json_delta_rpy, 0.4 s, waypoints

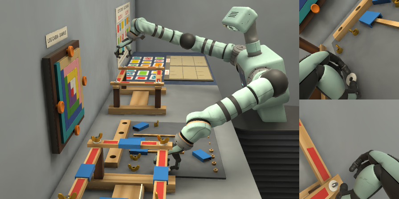R 758 -225 208, 0 0 -100, 94 35 0, 19, tips 14 18 91, 14 61 92, 5 37 62. L 492 617 14, 0 0 -100, -100 -1 0, 9, tips 15 -23 91, 15 -53 92, 5 -37 55. Base. Camera 473 1627 625, 7 -94 -33, -100 -7 0

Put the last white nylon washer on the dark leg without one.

{"right": {"position": {"x": -0.3, "y": -0.4, "z": 0.1}, "grip": 0.24, "index": {"index_x": 0.0, "index_y": 0.1, "index_z": 0.0}, "middle": {"middle_x": 0.0, "middle_y": 0.0, "middle_z": 0.1}}, "left": {"position": {"x": 0.1, "y": 0.3, "z": 24.3}, "grip": 0.00, "thumb": {"thumb_x": 0.4, "thumb_y": -2.4, "thumb_z": -1.8}, "index": {"index_x": 0.5, "index_y": 3.2, "index_z": -1.9}, "middle": {"middle_x": 0.0, "middle_y": 0.0, "middle_z": -0.2}}}
